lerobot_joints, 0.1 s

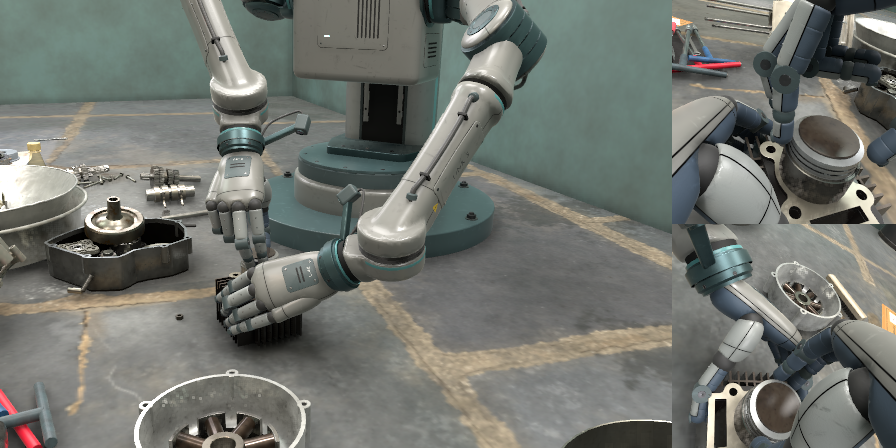R joints 112 4 34 94 48 21 -79, 551 51 115, -8 13 -99, 93 36 -3, 51, tips 15 14 122, 23 79 123, 6 80 123, -9 31 79, -18 32 70. L joints 78 25 48 51 32 -59 -44, 566 61 56, -47 -59 -65, -79 62 0, 93, tips 17 13 121, 22 -103 119, 4 -98 124, -12 -99 120, -28 -103 97. Torso joints 114. Camera 1218 459 420, -87 -38 -32, -41 91 2
{"right_j1.pos": 112.5, "right_j2.pos": 4.4, "right_j3.pos": 34.3, "right_j4.pos": 93.7, "right_j5.pos": 47.8, "right_j6.pos": 21.3, "right_j7.pos": -79.2, "right_grip.pos": 55, "right_thumb_x.pos": 15.2, "right_thumb_y.pos": 13.7, "right_thumb_z.pos": 121.9, "right_index_x.pos": 23.5, "right_index_y.pos": 78.5, "right_index_z.pos": 122.8, "right_middle_x.pos": 6.5, "right_middle_y.pos": 80.4, "right_middle_z.pos": 122.6, "right_ring_x.pos": -8.9, "right_ring_y.pos": 31.5, "right_ring_z.pos": 78.5, "right_little_x.pos": -18.1, "right_little_y.pos": 32.2, "right_little_z.pos": 69.9, "left_j1.pos": 77.7, "left_j2.pos": 24.9, "left_j3.pos": 47.8, "left_j4.pos": 50.5, "left_j5.pos": 31.9, "left_j6.pos": -59.0, "left_j7.pos": -43.8, "left_grip.pos": 100, "left_thumb_x.pos": 17.5, "left_thumb_y.pos": 13.2, "left_thumb_z.pos": 120.9, "left_index_x.pos": 22.2, "left_index_y.pos": -102.9, "left_index_z.pos": 119.1, "left_middle_x.pos": 4.4, "left_middle_y.pos": -98.2, "left_middle_z.pos": 123.8, "left_ring_x.pos": -12.3, "left_ring_y.pos": -98.7, "left_ring_z.pos": 119.8, "left_little_x.pos": -28.0, "left_little_y.pos": -102.8, "left_little_z.pos": 97.4, "t1.pos": 114.0}

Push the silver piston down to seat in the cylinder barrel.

{"right_j1.pos": 112.4, "right_j2.pos": 4.4, "right_j3.pos": 34.2, "right_j4.pos": 93.7, "right_j5.pos": 47.8, "right_j6.pos": 21.2, "right_j7.pos": -79.2, "right_grip.pos": 48, "right_thumb_x.pos": 15.0, "right_thumb_y.pos": 16.0, "right_thumb_z.pos": 122.0, "right_index_x.pos": 23.5, "right_index_y.pos": 73.6, "right_index_z.pos": 122.8, "right_middle_x.pos": 6.5, "right_middle_y.pos": 76.4, "right_middle_z.pos": 122.6, "right_ring_x.pos": -9.1, "right_ring_y.pos": 31.4, "right_ring_z.pos": 78.4, "right_little_x.pos": -17.7, "right_little_y.pos": 32.6, "right_little_z.pos": 70.6, "left_j1.pos": 77.5, "left_j2.pos": 24.8, "left_j3.pos": 47.8, "left_j4.pos": 50.3, "left_j5.pos": 31.9, "left_j6.pos": -59.1, "left_j7.pos": -43.8, "left_grip.pos": 90, "left_thumb_x.pos": 13.9, "left_thumb_y.pos": -19.1, "left_thumb_z.pos": 123.0, "left_index_x.pos": 20.9, "left_index_y.pos": -73.3, "left_index_z.pos": 122.9, "left_middle_x.pos": 5.3, "left_middle_y.pos": -81.1, "left_middle_z.pos": 123.7, "left_ring_x.pos": -12.9, "left_ring_y.pos": -94.6, "left_ring_z.pos": 120.8, "left_little_x.pos": -28.0, "left_little_y.pos": -102.7, "left_little_z.pos": 97.4, "t1.pos": 113.8}
